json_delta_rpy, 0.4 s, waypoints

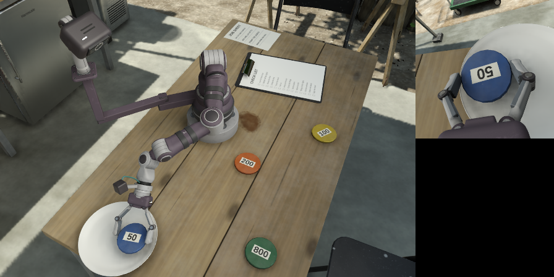R 341 -317 48, 70 -43 -56, -55 -83 -5, 73. Camera 743 -243 829, -63 19 -76, 30 96 -1

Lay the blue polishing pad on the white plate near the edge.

{"arm": {"position": {"x": 0.1, "y": -9.3, "z": -25.2}, "rotation": {"roll": 0.0, "pitch": -0.2, "yaw": 0.0}, "grip": 0.95}}
